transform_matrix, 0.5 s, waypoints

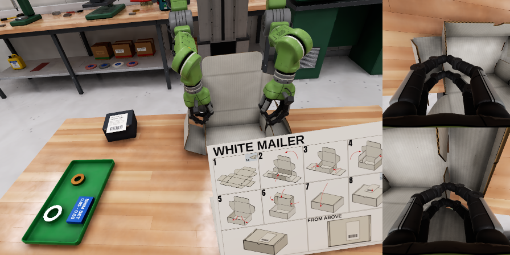R 448 -125 86, -17 14 -98, -1 -99 -14, 0, tips 19 -3 146, 18 7 147, -18 3 144, -18 -7 148. L 506 113 106, 3 -14 -99, 2 -99 14, 0, tips 19 6 146, 18 -5 146, -18 -6 147, -18 5 147. Base. Camera 1128 -104 601, -77 -8 -63, -2 99 -10
right matrix: 0.985 -0.006 -0.170 0.448 0.018 -0.990 0.139 -0.125 -0.170 -0.140 -0.976 0.086; gripper: 0.000; thumb: 0.019 -0.003 0.146; index: 0.018 0.007 0.147; middle: -0.018 0.003 0.144; ring: -0.018 -0.007 0.148
left matrix: 1.000 0.016 0.025 0.506 0.019 -0.990 -0.141 0.113 0.023 0.141 -0.990 0.106; gripper: 0.000; thumb: 0.019 0.006 0.146; index: 0.018 -0.005 0.146; middle: -0.018 -0.006 0.147; ring: -0.018 0.005 0.147
base: 0.000 0.000 0.000

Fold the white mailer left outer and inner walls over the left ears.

right matrix: 0.985 -0.009 -0.173 0.444 0.016 -0.990 0.139 -0.124 -0.173 -0.140 -0.975 0.080; thumb: 0.019 0.013 0.137; index: 0.018 -0.020 0.131; middle: -0.018 -0.021 0.132; ring: -0.018 0.023 0.130
left matrix: 1.000 0.016 0.026 0.481 0.020 -0.990 -0.141 0.113 0.024 0.141 -0.990 0.078; thumb: 0.018 0.002 0.144; index: 0.018 0.001 0.143; middle: -0.018 0.001 0.143; ring: -0.018 -0.005 0.143
